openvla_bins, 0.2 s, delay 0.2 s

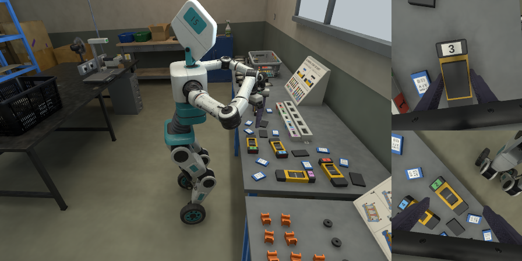R 297 -55 1202, 6 85 53, -53 -42 74, 128. L 477 -158 1631, 6 85 53, -97 -7 22, 58. Base. Camera 1595, -6 -85 -53

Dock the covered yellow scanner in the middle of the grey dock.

134 112 139 142 138 165 180 123 109 112 117 126 127 95 128 128 128
